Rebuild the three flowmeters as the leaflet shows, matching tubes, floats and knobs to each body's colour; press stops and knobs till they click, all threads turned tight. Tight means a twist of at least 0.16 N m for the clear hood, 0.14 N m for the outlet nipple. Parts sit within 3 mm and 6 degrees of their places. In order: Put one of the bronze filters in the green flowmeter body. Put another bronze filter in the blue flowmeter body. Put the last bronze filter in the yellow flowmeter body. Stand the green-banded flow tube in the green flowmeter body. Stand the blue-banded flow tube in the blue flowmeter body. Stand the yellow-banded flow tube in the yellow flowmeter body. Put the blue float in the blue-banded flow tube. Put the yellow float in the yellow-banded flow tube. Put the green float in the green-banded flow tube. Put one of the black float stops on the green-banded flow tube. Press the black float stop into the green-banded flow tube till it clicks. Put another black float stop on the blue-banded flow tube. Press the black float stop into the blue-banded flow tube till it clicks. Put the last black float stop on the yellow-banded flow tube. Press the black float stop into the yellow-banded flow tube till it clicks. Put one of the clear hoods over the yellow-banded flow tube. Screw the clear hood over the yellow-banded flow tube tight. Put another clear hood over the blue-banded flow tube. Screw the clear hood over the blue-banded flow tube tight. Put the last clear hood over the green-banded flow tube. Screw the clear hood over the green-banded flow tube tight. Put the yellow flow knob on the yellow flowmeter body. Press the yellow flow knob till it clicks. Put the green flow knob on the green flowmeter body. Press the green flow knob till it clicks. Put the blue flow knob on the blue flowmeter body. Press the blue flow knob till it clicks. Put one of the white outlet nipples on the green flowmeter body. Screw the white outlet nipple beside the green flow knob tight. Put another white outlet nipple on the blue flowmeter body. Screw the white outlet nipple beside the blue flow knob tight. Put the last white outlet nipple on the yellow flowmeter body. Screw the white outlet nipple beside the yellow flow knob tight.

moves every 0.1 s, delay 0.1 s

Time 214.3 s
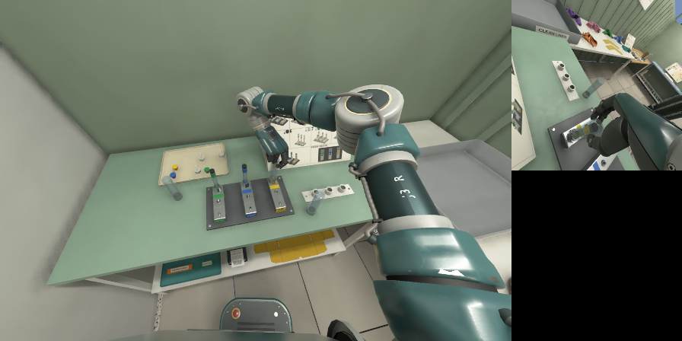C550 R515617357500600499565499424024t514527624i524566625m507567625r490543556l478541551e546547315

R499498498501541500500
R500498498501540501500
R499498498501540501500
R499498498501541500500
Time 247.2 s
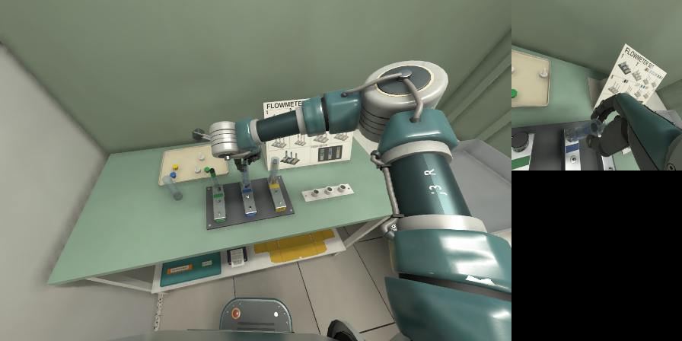C550 R487617352500600499541501591025t515526624i524566625m506565625r490540564l479539558e553538313

R498499500i499492498m500492497r500500497l501501497
hold
Rr500500497l500500498
Rr500500497l500500498
hold
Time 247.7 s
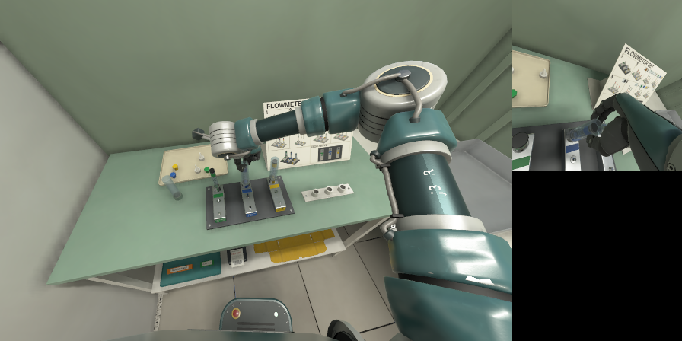C550 R487617353500600499542501591024t515526624i524565625m506565625r490540560l479540555e552538313

R498499500500501500500t502516496r500501498l500501498
R498499500500516500500
R498499500500537500500
R498499500500552499500r499501499l500501499
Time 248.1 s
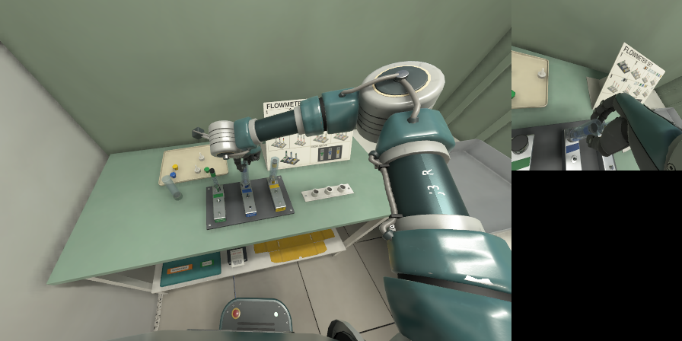C550 R487617353500600499548501588024t514526624i524565625m506565625r490540558l479540552e550539314

R498499500501556499500
R498499500501557499500
R497498500501557500500t505516496r500502499l500501499e469531503
R498499500500557499500
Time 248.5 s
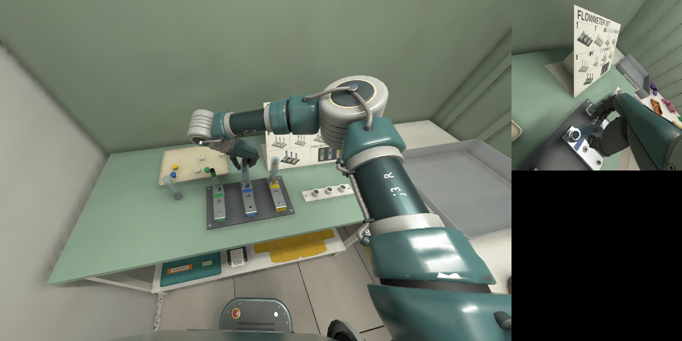C550 R487617353500600499595501531024t512526624i524565625m506565625r490541557l478541552e536545316

R499499500500557499500e473516498
R498499499500557499500t506515496m499490496e474503497
R498498500500557500500
R498499500500556500500
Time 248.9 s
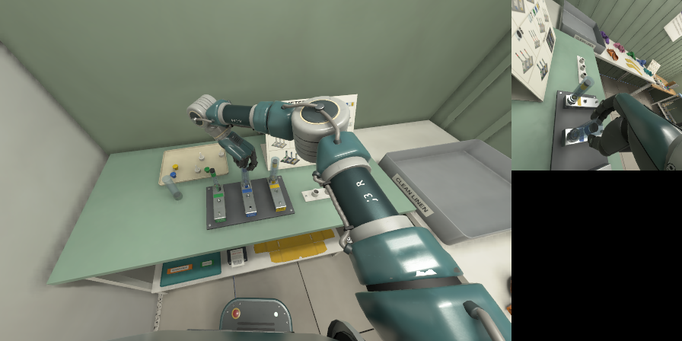C550 R487617352500600499588499453024t513527624i524566625m506566625r490543556l478542551e526553316

R499498500501556500500
R499498500501557500500t503513496i498490497
R499498500500557500500
R499498499500557500500
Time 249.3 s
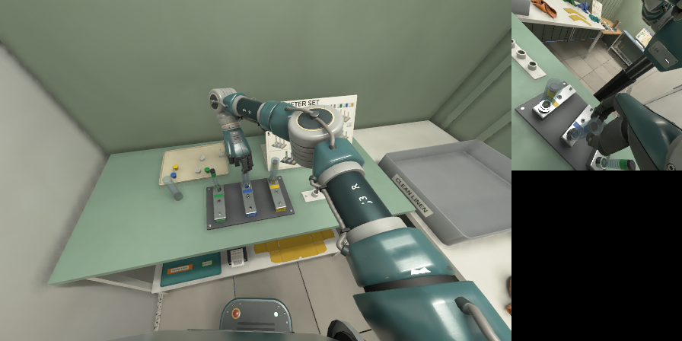C550 R487618353500600500529500404024t516528624i524568626m505566625r490543556l478542551e527557316

R499498499500557500500
R499498499500557500500t500513497i499489497m500491497
R499498499500557500500
R499498499500558500500
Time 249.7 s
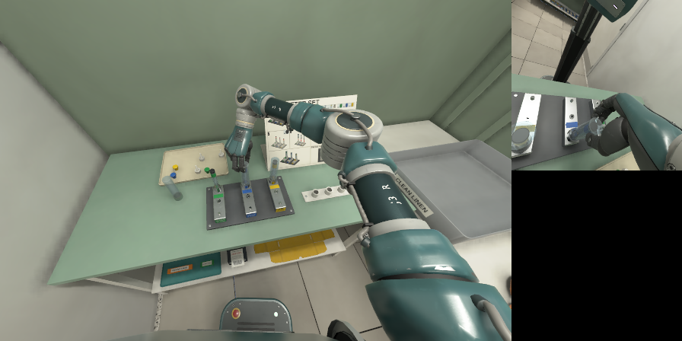C550 R487618352501600499452500412024t517527624i524567625m505565625r490543556l478542551e546559316

R499498499500558501500t499513497i499492498m500493498
R499498499501557501500t500506498i499497499m500497499
R498498499501556500500t501500500i500501500m500501500
R498498498500541501500t501499500i500502500m500501500e522474489
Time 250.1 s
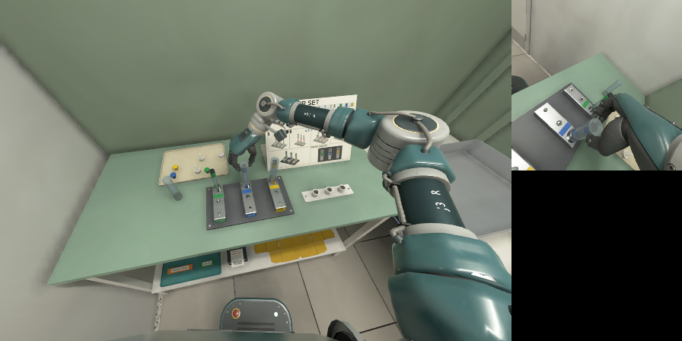C550 R487618353501600499404501474024t516526624i524566625m506565625r490543556l478542551e569555310

R498498498500520502500t501499500i500502500m500502500
Rt501499500i500503500m500502500
Rt501498500i500504500m500504500
Rt501496500i500505500m500507500r500498504l501498502
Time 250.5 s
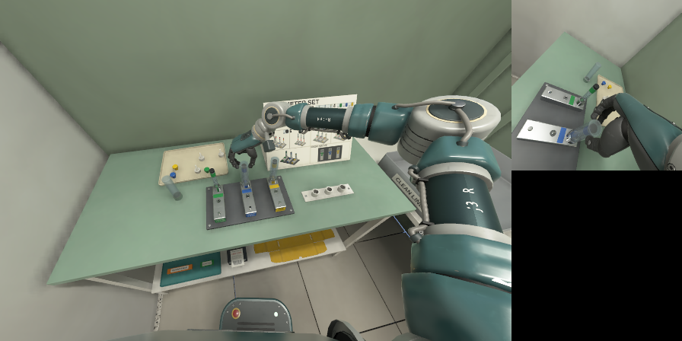C550 R486617353500600499401500510030t516523625i524569625m506567625r490543556l478542551e575548307

Rt500495499r500499504l500499503
Rt499497500r500498507l501498506
R500500498t499500500i500501500m501502500l500499503
Rt499501500r500500503l501498503
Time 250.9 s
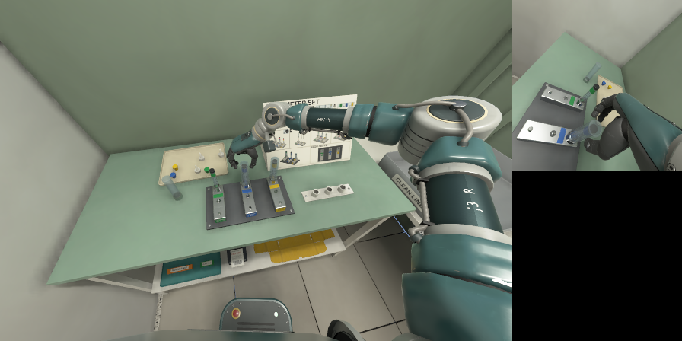C550 R486617352499600499401499510040t516518624i524574625m506573625r490541560l478540554e575548307

R500500499r500500502l501499503
Rr500500502
Rr500500502
R498500499500494499500l500500501
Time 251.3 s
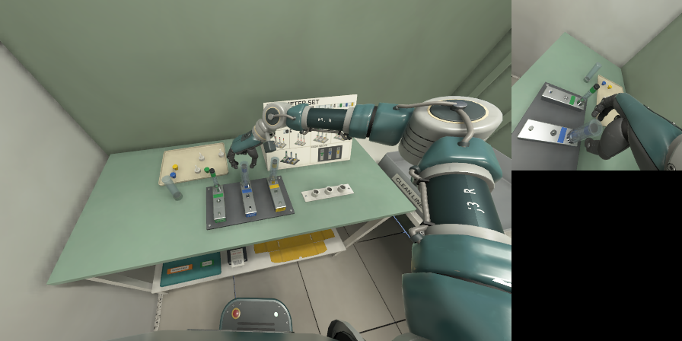C550 R487617352499600499401500510040t515519624i524574625m507574625r490540565l479539559e575548307

R499500499500475499500r500500501e487523508
R499500499500456500500
R499500499500447501500
R498499499500445501500
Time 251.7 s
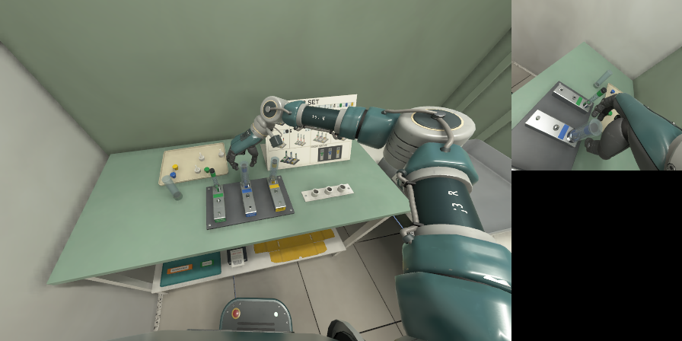C550 R487617353500600499402500479040t515519624i524574625m507575625r490541566l479539559e570555310

R498499498500445500500
R498499498500445500500
R499498499500445500500
R499499499500445499500
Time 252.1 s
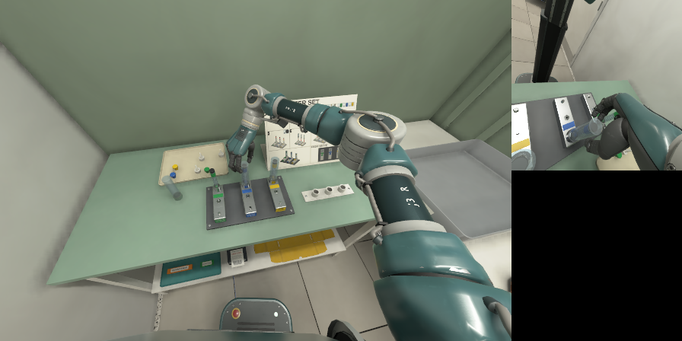C550 R487617352499600499445499416040t515519624i524574625m507575625r490540566l479539559e550559315

R499499499501445499500
R499499498501445499500
R500499498501446499500
R500499499501446499500
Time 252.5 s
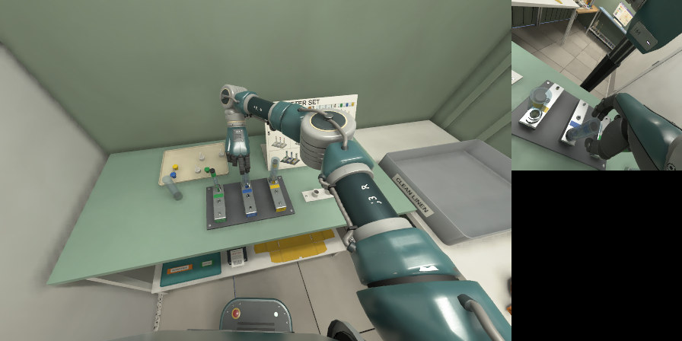C550 R487617352498600499520499402040t515519624i524574625m507575625r490540566l479539559e530558316

R501499499501445499500
R500499499501445499500e500487499
R500499499500446499500e512497500
R500500499500446500500e518505503
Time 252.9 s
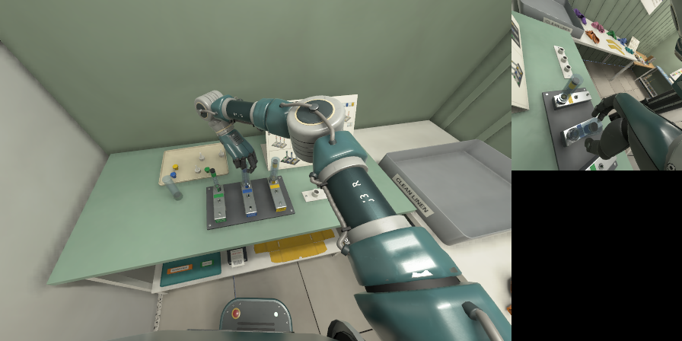C550 R487617352499600499583500444040t515519624i524574625m507575625r490540566l479539559e526552315

R500499499501446500500e520489502
R500500499501446500500e521472499
R500498499500446500500
R500500498499446500500t500504500i500496500m500496500
